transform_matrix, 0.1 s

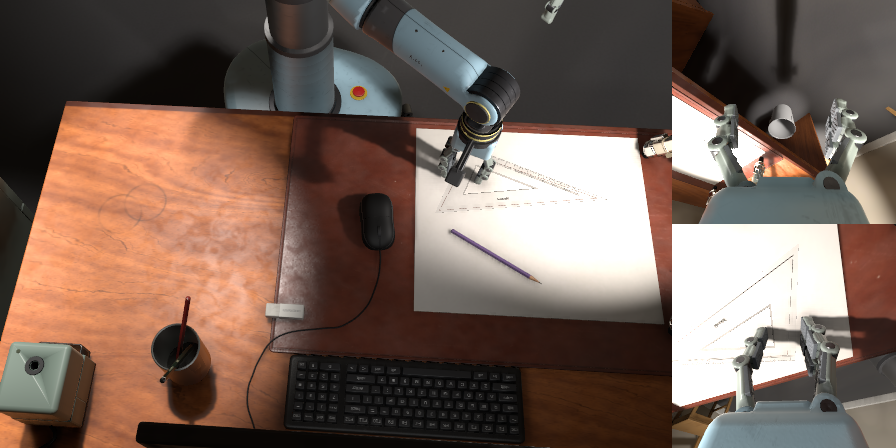R 588 -99 766, -2 0 -100, -92 -40 2, 44. L 501 241 870, 0 0 -100, 0 100 0, 104. Camera 909 -666 1850, -33 28 -90, 66 75 -1
right matrix: 0.400 -0.916 -0.021 0.588 -0.916 -0.400 0.002 -0.099 -0.010 0.019 -1.000 0.766; gripper: 0.044
left matrix: -1.000 0.000 -0.001 0.501 0.000 1.000 0.000 0.241 0.001 0.000 -1.000 0.870; gripper: 0.104

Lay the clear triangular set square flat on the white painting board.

right matrix: 0.400 -0.916 -0.021 0.588 -0.916 -0.400 0.002 -0.099 -0.010 0.019 -1.000 0.778
left matrix: -1.000 0.000 0.000 0.500 0.000 1.000 0.000 0.241 0.000 0.000 -1.000 0.870
